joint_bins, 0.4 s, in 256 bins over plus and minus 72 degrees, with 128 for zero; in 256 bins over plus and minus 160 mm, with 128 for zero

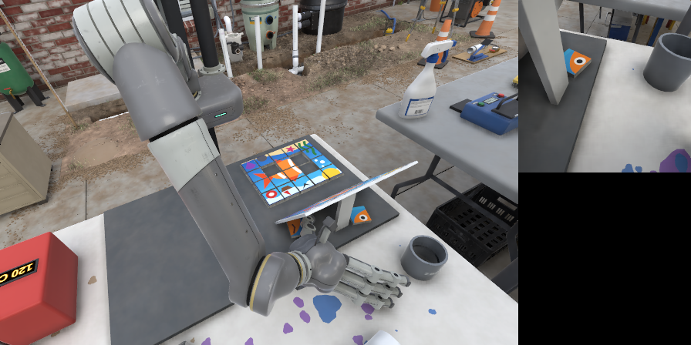R joints 13 62 14 90 35 69 -76, 621 206 31, -9 85 -53, 99 14 6, 152, tips 0 -120 156, 30 119 160, 0 118 160, -30 118 160. Torso joints 718. Base. Camera 827 -81 590, -67 28 -69, 45 89 -8

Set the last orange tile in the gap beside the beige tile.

131 128 127 127 124 131 126 255 128 128 128 128 128 128 128 128 128 128 128 128 128 128 128 128
